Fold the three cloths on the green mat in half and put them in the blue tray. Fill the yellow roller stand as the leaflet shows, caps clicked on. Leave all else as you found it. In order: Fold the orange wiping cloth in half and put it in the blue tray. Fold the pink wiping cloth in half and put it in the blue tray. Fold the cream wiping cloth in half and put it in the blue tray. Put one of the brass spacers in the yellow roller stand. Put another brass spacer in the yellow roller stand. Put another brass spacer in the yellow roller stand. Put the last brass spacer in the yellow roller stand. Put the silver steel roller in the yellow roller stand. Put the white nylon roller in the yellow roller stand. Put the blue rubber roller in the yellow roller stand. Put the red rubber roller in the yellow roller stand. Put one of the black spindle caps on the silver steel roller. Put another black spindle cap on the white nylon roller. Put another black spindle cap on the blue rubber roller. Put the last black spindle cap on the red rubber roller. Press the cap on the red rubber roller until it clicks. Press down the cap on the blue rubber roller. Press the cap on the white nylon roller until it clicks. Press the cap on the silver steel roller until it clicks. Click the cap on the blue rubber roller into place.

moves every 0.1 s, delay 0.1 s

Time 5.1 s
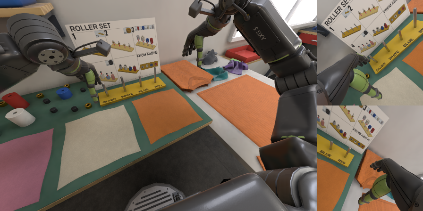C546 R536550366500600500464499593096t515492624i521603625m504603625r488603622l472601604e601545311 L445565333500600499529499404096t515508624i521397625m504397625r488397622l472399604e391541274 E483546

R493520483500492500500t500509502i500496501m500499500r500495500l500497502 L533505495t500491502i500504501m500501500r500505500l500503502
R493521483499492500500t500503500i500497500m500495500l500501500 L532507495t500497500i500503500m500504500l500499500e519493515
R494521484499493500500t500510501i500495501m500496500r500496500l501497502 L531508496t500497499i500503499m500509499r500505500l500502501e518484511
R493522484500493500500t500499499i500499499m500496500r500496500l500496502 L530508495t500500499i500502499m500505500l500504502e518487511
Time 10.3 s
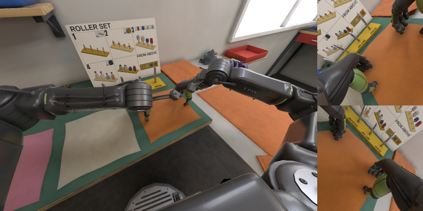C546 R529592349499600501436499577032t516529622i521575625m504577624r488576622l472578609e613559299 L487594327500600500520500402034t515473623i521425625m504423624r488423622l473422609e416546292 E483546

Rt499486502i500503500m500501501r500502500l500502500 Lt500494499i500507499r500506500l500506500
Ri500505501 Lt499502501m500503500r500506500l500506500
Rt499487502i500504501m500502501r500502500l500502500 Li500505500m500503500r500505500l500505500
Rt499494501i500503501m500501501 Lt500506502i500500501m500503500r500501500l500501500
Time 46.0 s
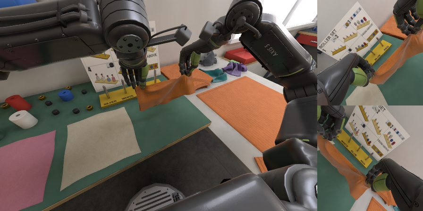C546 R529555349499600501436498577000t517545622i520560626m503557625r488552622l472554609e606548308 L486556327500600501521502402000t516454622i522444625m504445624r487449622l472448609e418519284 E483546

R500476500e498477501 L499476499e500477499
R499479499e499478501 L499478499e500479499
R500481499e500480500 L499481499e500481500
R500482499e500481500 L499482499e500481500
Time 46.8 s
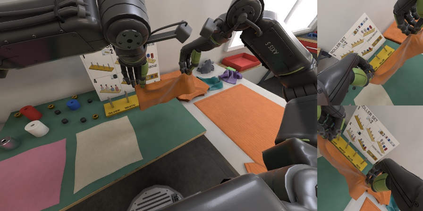C546 R529554349499600501436498577000t517545622i520560626m503557625r488552622l472554609e605548308 L486555327500600501521502402000t516454622i522444625m504445624r487449622l472448609e418518284 E483546

R500481499e500479500 L499481498e500480500
R499482499e500480500 L499482498e500480500
R500482499e500480500 L499481499e500480500
R500481499e500480500 L499481499e500480500
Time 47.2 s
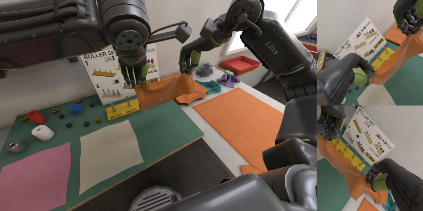C546 R529554348499600501436498577000t517545622i520560626m503557625r488552622l472554609e605548308 L486555327500600502521502402000t516454622i522444625m504445624r487449622l472448609e418518284 E483546

R500481499e500479500 L499481499e500480500
R499481499e500479500 L499481498e500480500
R500482499e500481500 L499482498e500481500
R500482499e500481500 L499482498e500481500
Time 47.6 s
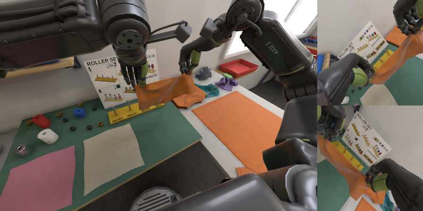C546 R529554348499600501436498577000t517545622i520560626m503557625r488552622l472554609e605548308 L486555327500600502521502402000t516454622i522444625m504445624r487449622l472448609e418518284 E483546

R500482499e500481500 L499482499e500481500
R500485499e501482499 L499485499e499482501
R500490499e502485498 L499490498e499486501
R500496499 L499496498e499493501
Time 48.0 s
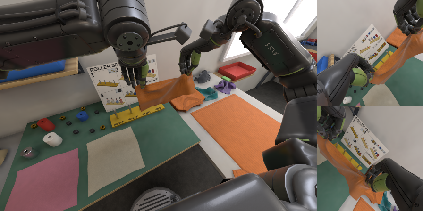C546 R529555349499600501436498577000t517545622i520560626m503557625r488552622l472554609e606548307 L486556327500600501521501402000t516454622i522444625m504445624r487449622l472448609e418519284 E483546

hold
Lt506466478
hold
hold
hold
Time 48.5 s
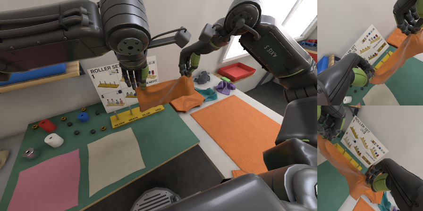C546 R529556349499600501436498577000t517545622i520560626m503557625r488552622l472554609e606548307 L486557327500600501521501402000t516454622i522444625m504445624r487449622l472448609e418519284 E483546

hold
E501500
E514498
E540496
E574493
E606490
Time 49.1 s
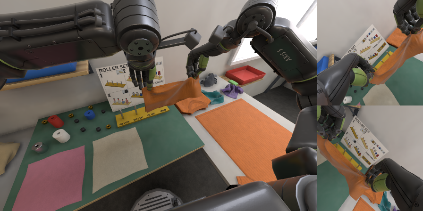C545 R546556343499600501448498585000t517545622i520560626m503557625r488552622l472554609e616549291 L500557328500600501507501400000t516454622i522444625m504445624r487449622l472448609e426520295 E491545

E628488
R499500499 E639487
E636487
E620489
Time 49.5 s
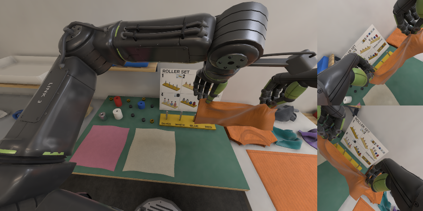C542 R601557299500600502503498600000t517545622i520560626m503557625r488552622l472554609e631550217 L554558311501600501451501413000t516454622i522444625m504445624r487449622l472448609e474521324 E524542

E592491
E557494
hold
hold
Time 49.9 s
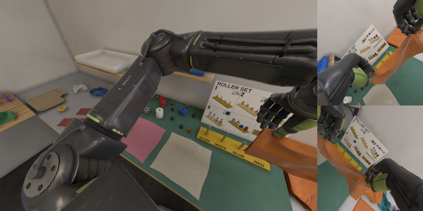C540 R618558264501600501534498594000t517545622i520560626m503557625r488552622l472554609e621550177 L577559290501600501426501432000t516454622i522444625m504445624r487449622l472448609e506521327 E542540

hold
hold
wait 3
B500505502
B500516506
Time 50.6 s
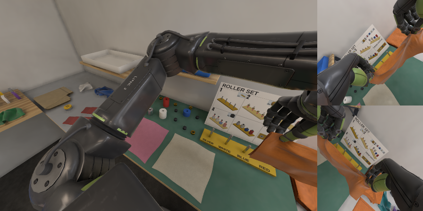C540 R618558263501600501535498594000t517545622i520560626m503557625r488552622l472554609e620550176 L578559289501600501426501433000t516454622i522444625m504445624r487449622l472448609e506521328 E543540

B500528511
B500539515
B500549518
B500555520
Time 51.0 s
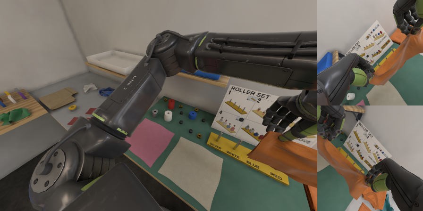C540 R617558263501600502535498594000t517545622i520560626m503557625r488552622l472554609e618550179 L577559290501600501426501433000t516454622i522444625m504445624r487449622l472448609e503521330 E543540

B500559522
L499500499 B500561522
B499561522
B499558522
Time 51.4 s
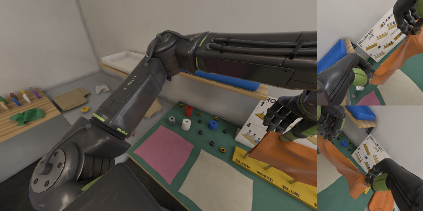C540 R618558263501600501535498594000t517545622i520560626m503557625r488552622l472554609e618550178 L578559289501600501426501433000t516454622i522444625m504445624r487449622l472448609e503521330 E543540

B500553520
B500545517
B500535513
B500525509
